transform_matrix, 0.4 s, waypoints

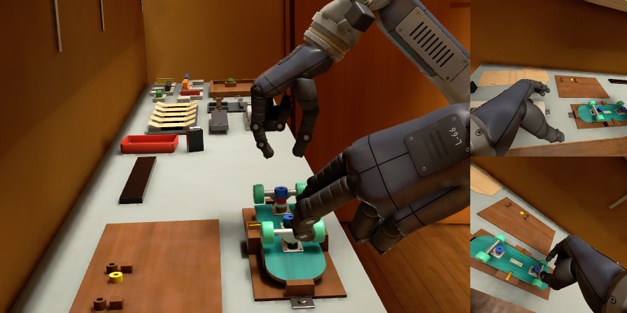R 494 -163 113, -1 3 -100, 99 10 -1, 12, tips 15 27 124, 15 66 125, 6 43 74, -10 40 66, -21 39 59. L 413 166 141, 20 -68 -71, -94 -34 6, 91, tips 15 6 124, 24 -100 125, 6 -101 125, -10 -40 66, -21 -39 59. Base. Camera 459 704 331, 11 -96 -26, -99 -11 -3
right matrix: -0.102 0.995 -0.009 0.494 0.994 0.102 0.033 -0.163 0.033 -0.005 -0.999 0.113; gripper: 0.012; thumb: 0.015 0.027 0.124; index: 0.015 0.066 0.125; middle: 0.006 0.043 0.074; ring: -0.010 0.040 0.066; little: -0.021 0.039 0.059
left matrix: 0.278 -0.939 0.201 0.413 -0.654 -0.338 -0.677 0.166 0.704 0.056 -0.708 0.141; gripper: 0.091; thumb: 0.015 0.006 0.124; index: 0.024 -0.100 0.125; middle: 0.006 -0.101 0.125; ring: -0.010 -0.040 0.066; little: -0.021 -0.039 0.059
base: 0.000 0.000 0.000

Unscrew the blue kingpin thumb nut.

right matrix: -0.139 0.990 0.000 0.496 0.990 0.139 0.005 -0.161 0.005 0.001 -1.000 0.092; gripper: 0.013; index: 0.015 0.067 0.125; middle: 0.006 0.043 0.073; ring: -0.010 0.040 0.065
left matrix: 0.099 -0.990 0.097 0.407 -0.696 -0.139 -0.704 0.152 0.711 0.002 -0.703 0.120; thumb: 0.015 0.007 0.124; middle: 0.006 -0.100 0.125; little: -0.021 -0.039 0.060
